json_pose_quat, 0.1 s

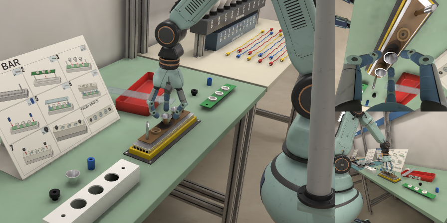R 382 42 87, 1 0 -100, 100 -1 1, 48, tips 0 -32 146, 28 16 147, -28 16 147. Base. Camera -145 1024 647, 42 -79 -45, -87 -49 5
{"arm": {"position": [0.382, 0.042, 0.087], "rotation": [0.003, 0.712, 0.702, 0.001], "gripper": 0.048, "thumb": [0.000, -0.032, 0.146], "index": [0.028, 0.016, 0.147], "middle": [-0.028, 0.016, 0.147]}, "base": [0.000, 0.000, 0.000]}

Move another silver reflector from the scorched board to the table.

{"arm": {"position": [0.381, 0.042, 0.075], "rotation": [0.003, 0.709, 0.705, 0.001], "gripper": 0.049, "middle": [-0.028, 0.017, 0.147]}}
